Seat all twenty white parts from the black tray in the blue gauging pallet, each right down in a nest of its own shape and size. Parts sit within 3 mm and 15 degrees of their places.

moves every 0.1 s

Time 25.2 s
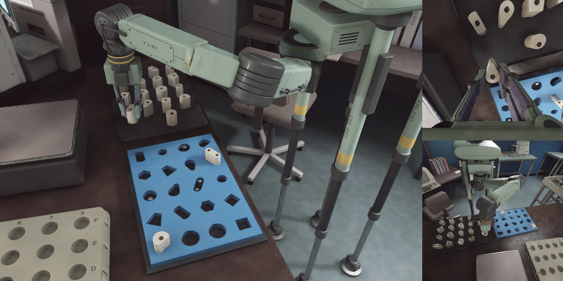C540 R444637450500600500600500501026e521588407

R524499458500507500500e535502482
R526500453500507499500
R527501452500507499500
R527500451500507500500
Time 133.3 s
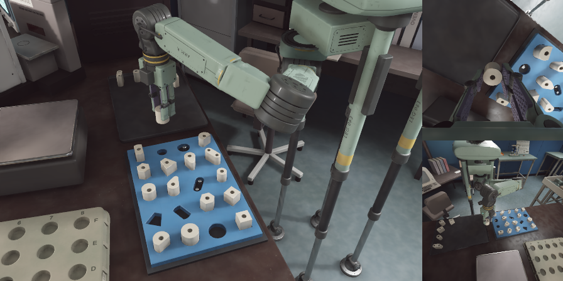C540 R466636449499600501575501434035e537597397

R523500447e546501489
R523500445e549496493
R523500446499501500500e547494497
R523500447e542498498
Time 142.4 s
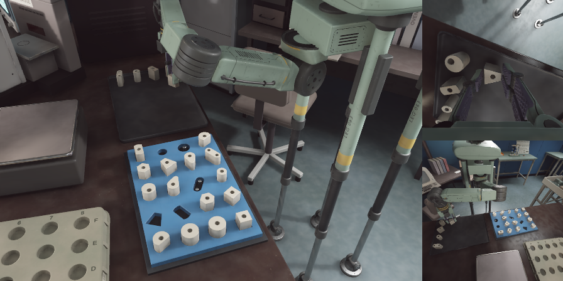C540 R467651524500600500561500421036e490592436

hold
R500501500
hold
hold
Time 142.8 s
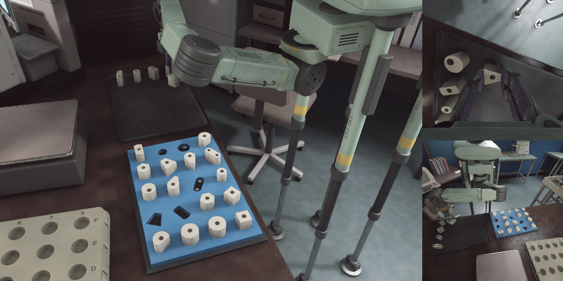C540 R467651524500600500561500421031e490592436

R500501500500500500490
hold
hold
R500489500
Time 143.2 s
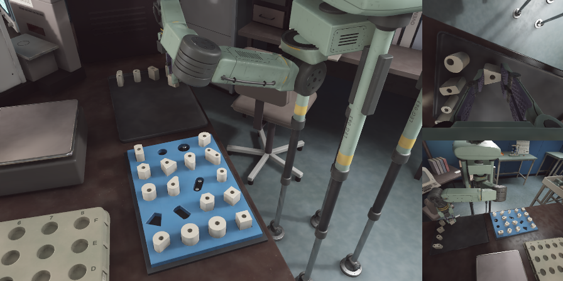C540 R467651524500600500561500421031e490592436

R500476499
R500466493500497500500
R500465485500493500500e508494491
R500477471500487499500e511506479
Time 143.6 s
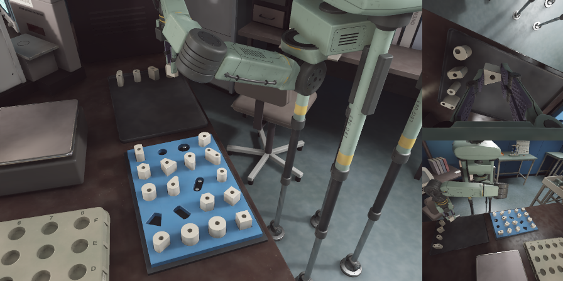C540 R467637520499600501566501425031e493589434

R500491458500482499500e519508469
R500500448500478499500
R501500443499476500500
R501500442499475500500
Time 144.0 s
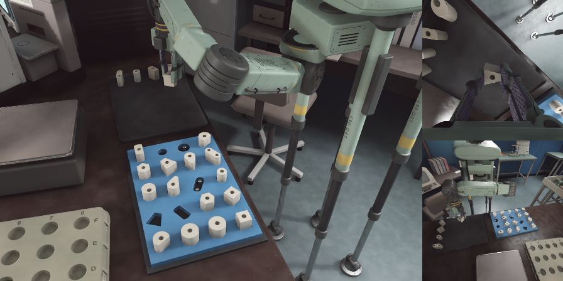C540 R467636498500600500586501449031e504591419

R501500442499475499500
R501500441500474499500
R501500441500474500500
R500500442499474500500
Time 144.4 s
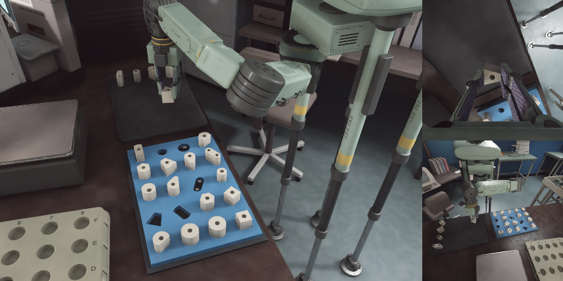C540 R467637474500600501599500484031e521592406

R500500440499474500500
R501500440499474500500
R501500441500475500500
R501500442500475499500
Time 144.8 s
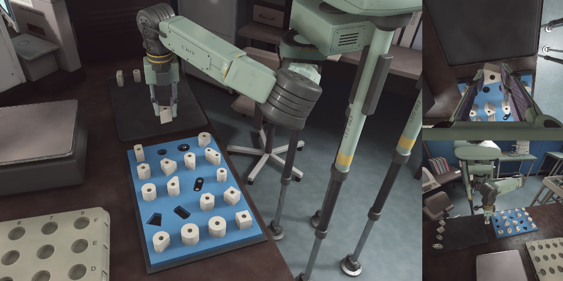C540 R467636450500600501598500520031e537594398

R500500442499475499500e532497493
R500500440499474500500e532490497
R501500442499475500500
R501500441499474500500
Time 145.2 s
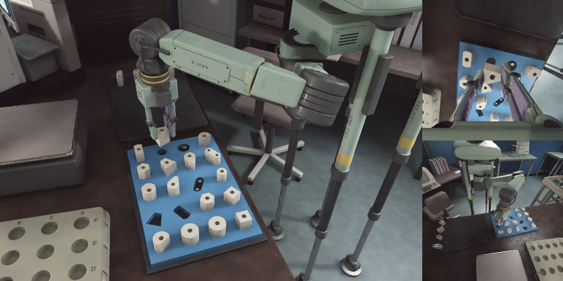C540 R467637425500600501584499554031e550592396

R500500441499474500500
R500500441499474500500
R501500441499475500500
R501501441500475500500
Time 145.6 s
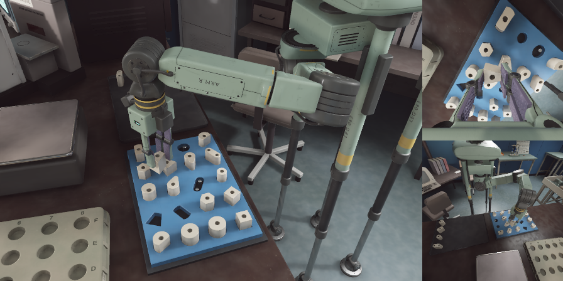C540 R467637401500600501559499581031e555592395

R501501442500475500500
R500501444499475500500
R500501449499477500500
R500505459499482500500
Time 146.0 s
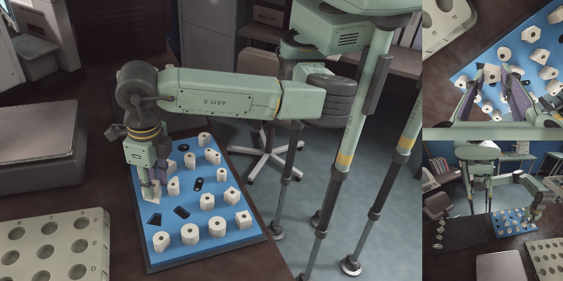C540 R467637379500600501528499596031e555593395

R500510472499488500500
R499515486
R499517496499498500500
R499515500
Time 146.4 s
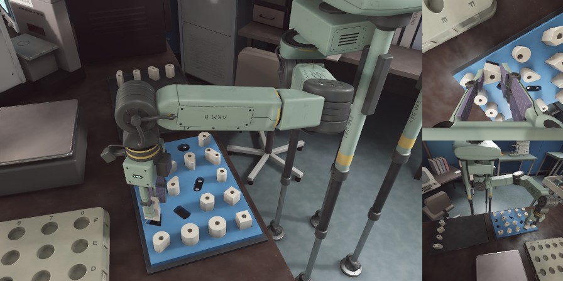C540 R467643373500600500521500598031e554595394

R500511500
hold
hold
R499499501
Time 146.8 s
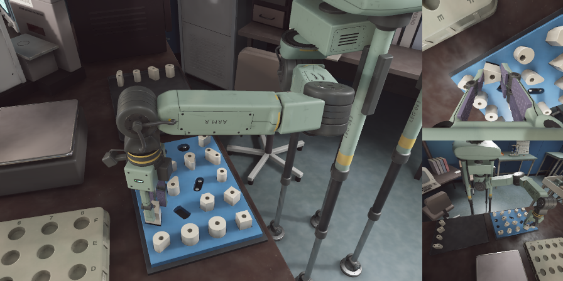C540 R467645373500600500521500598031e554596394

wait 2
R500500500
R500501500
R500503500500502500500
R500505500
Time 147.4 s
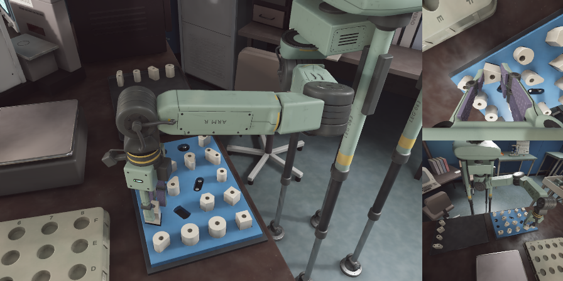C540 R467645373500600500522500598031e554597393

R500505500
R500505500
R500505500
R500505500
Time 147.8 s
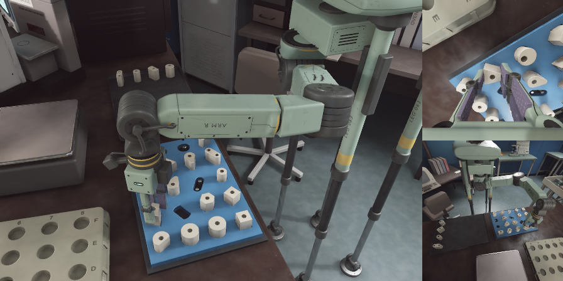C540 R467648373500600500522500597031e554598393

R500504500
R500505501
R500505501
R500504500
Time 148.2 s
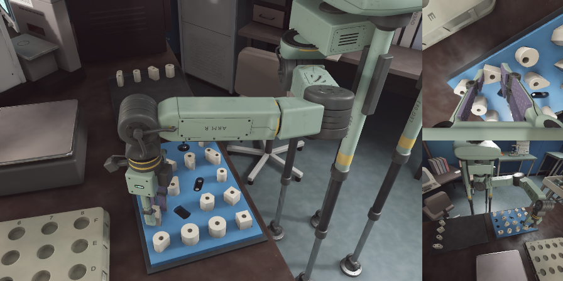C540 R467649374500600500522500597031e555598393

hold
hold
R500500500
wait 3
R500500500500500500510
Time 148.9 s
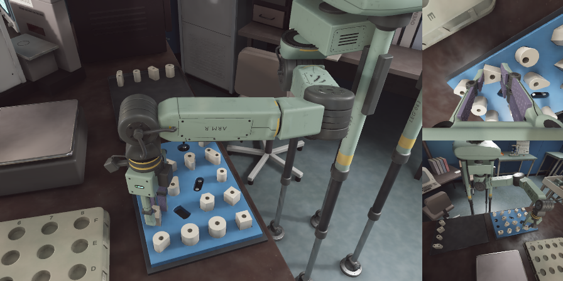C540 R467649374500600500522500597031e555598393

R500500500500500500508
hold
hold
R500496500
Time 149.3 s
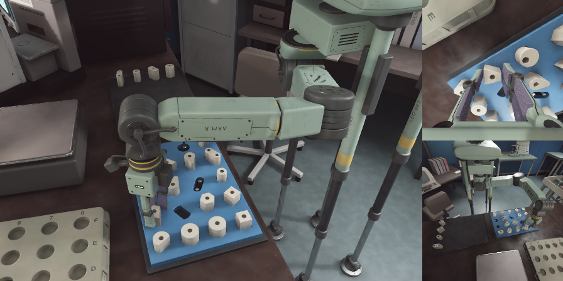C540 R467649374500600500522500597039e555598393

R500485500
R499477502
R497476509500501500500
R495483520500502500494
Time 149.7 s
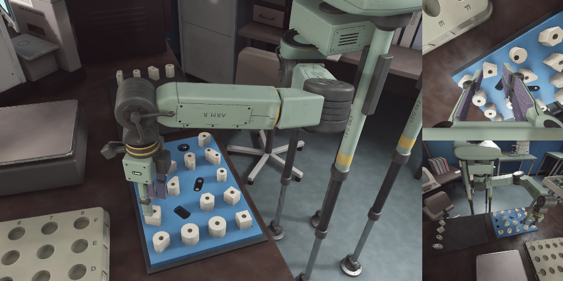C540 R466641376500600500523500597039e554595394

R492492533500503500500
R490497544500504500500
R488499553500505500500
R488500555500505500500
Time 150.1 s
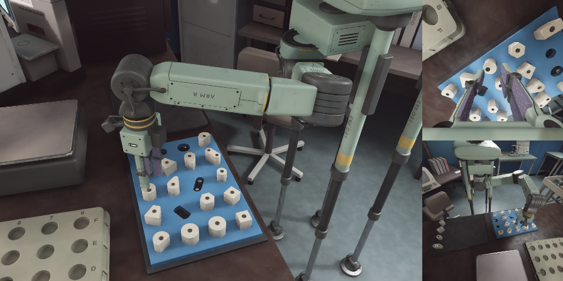C540 R462640395500600499529501596033e552592395

R487500557501505500500
R487499557501505500500
R486499558501505500500
R487500558501505500500
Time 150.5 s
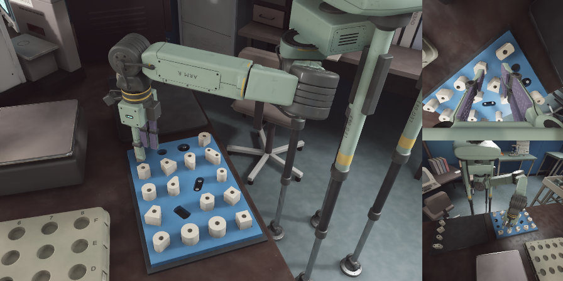C540 R457640418500600500536500593033e546590397

R487501558501505500500
R487500557500505500500e470506506
R487499557500505500500e466509507
R487500557501505500500e466505510
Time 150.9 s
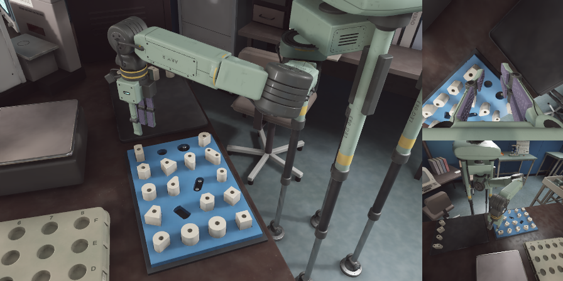C540 R452640441500600499542501591033e534590400

R487500557501505500500
R487500558501505500500
R487500556500505500500
R487500556500505500500
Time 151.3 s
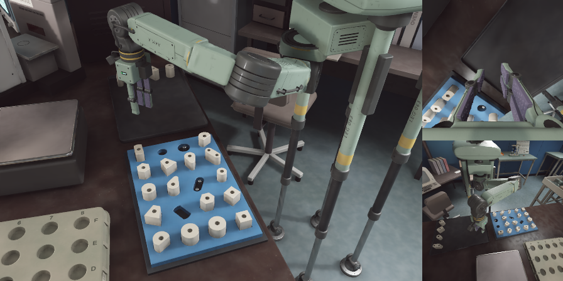C540 R447640465500600499549500587033e519589408

R487500557501505500500e462503525
R487500557501505500500e459513526
R487500557501505501500e460511530
R487500556500505501500e465503534
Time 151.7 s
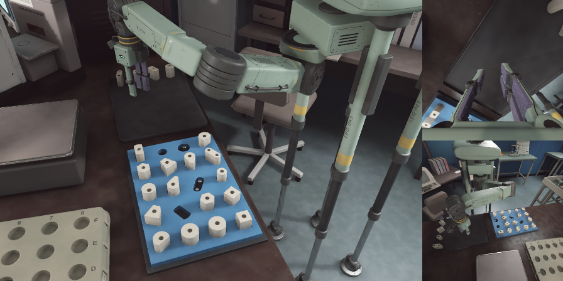C540 R442640489500600500554500584033e503591420

R487500557500505500500
R487500556500505500500
R487500557501505501500
R488500556501505501500
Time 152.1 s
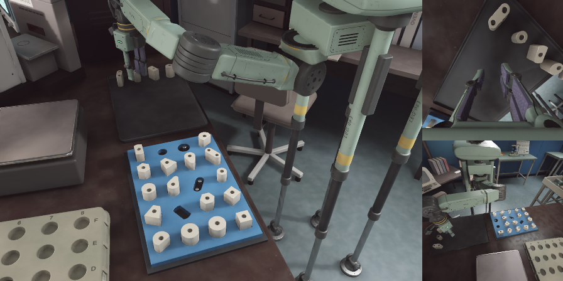C540 R437640512500600500560500580033e490591437

R488500553500505501500
R489502548500504501500
R491506536500503501500
R495510522
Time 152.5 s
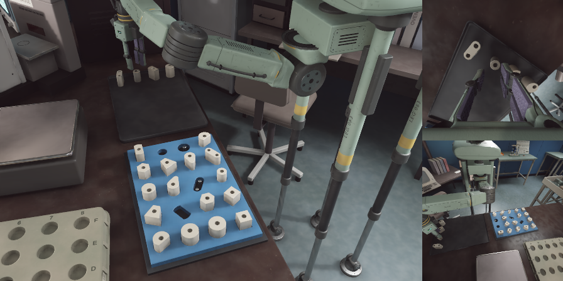C540 R433641530500600499564500576033e482591454

R497510510501501500500
R499508503
hold
hold
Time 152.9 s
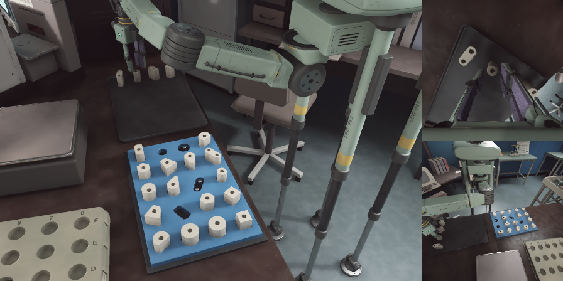C540 R433644532500600500565500576033e481593456

hold
R500508500
R500515500
R500517500
R500513500500500500483
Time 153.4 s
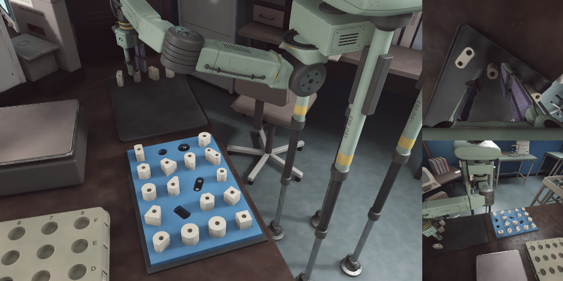C540 R433648532500600500565500576033e480595455

R500509500
R500506500
R500503500
hold
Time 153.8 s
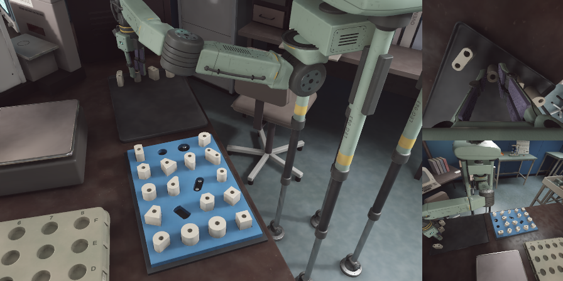C540 R433651532500600500565500576022e480596455

hold
R500490500500500500492
R500477499
R502465494
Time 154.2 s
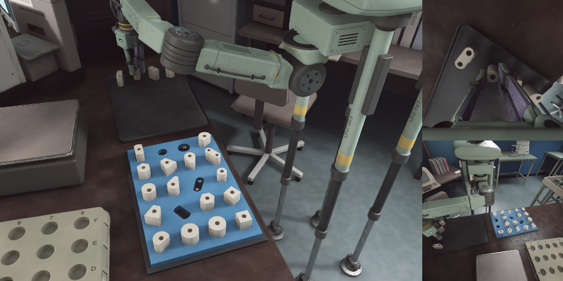C540 R432646531500600500565500576022e481594455

R505464487
R508476474
R512490463
R515499453
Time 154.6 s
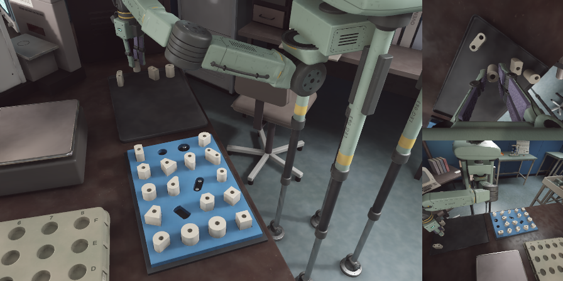C540 R436636522500600500565500576022e486589447

R517500448500501500500
R517500447
R517500447
R517500448
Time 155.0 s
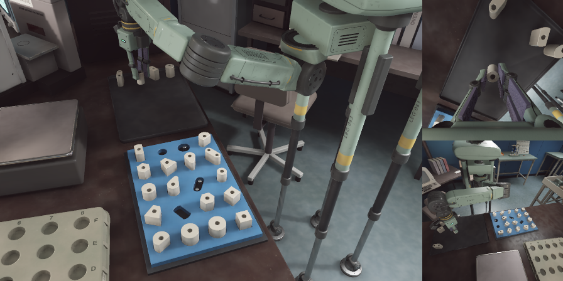C540 R442636501499600501566500575022e496589429

R518500447
R518500448500501499500
R517500446
R517501447
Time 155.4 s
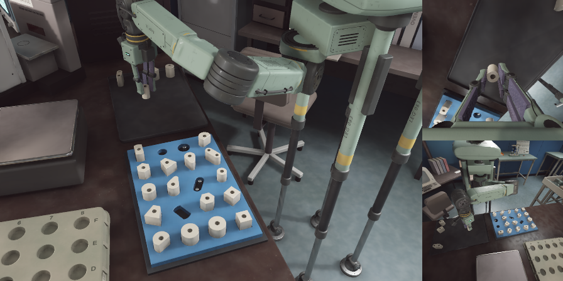C540 R449636479499600501566500575022e511591413

R517501447
R517500448e536511474
R518500446499501500500
R518500447
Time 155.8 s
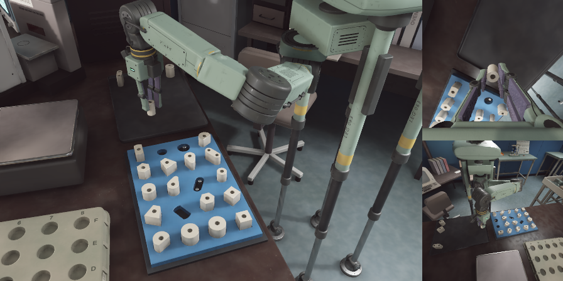C540 R456636457499600501567500575022e526596402

R517500447
R516500449e540495488
R515502453e538492492
R513505463
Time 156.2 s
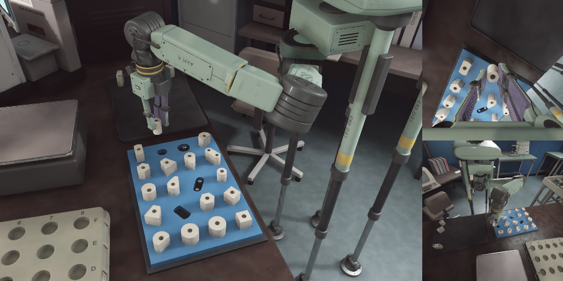C540 R463637436500600500567500574022e542595396

R509510475
R504515487
R501518495
R500514500500501500500
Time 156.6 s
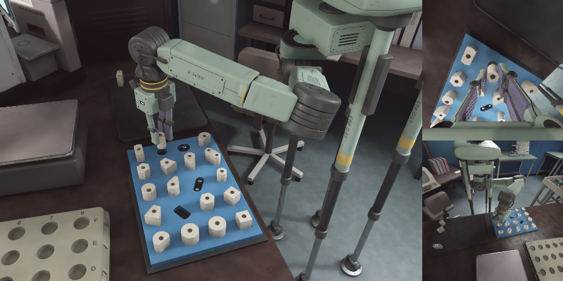C540 R465642429500600500567500574022e547599394

R499509501
R500505500
hold
hold
